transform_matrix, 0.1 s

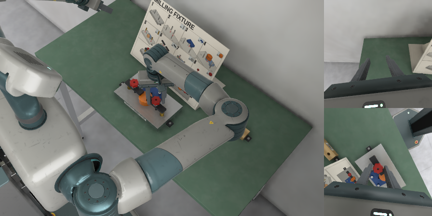R 501 74 943, 0 0 -100, -82 57 0, 46. L 605 583 1003, 62 18 -77, 28 -96 0, 60. Camera 3 -549 2124, 35 41 -84, 78 -63 2
right matrix: -0.566 -0.825 -0.002 0.501 -0.825 0.566 0.002 0.074 0.000 0.003 -1.000 0.943; gripper: 0.046
left matrix: 0.736 0.281 0.616 0.605 0.214 -0.960 0.182 0.583 0.642 -0.002 -0.767 1.003; gripper: 0.060

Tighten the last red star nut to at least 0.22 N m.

right matrix: -0.563 -0.826 -0.001 0.501 -0.826 0.563 0.001 0.074 0.000 0.002 -1.000 0.943
left matrix: 0.736 0.281 0.615 0.605 0.214 -0.960 0.182 0.583 0.642 -0.002 -0.767 1.003
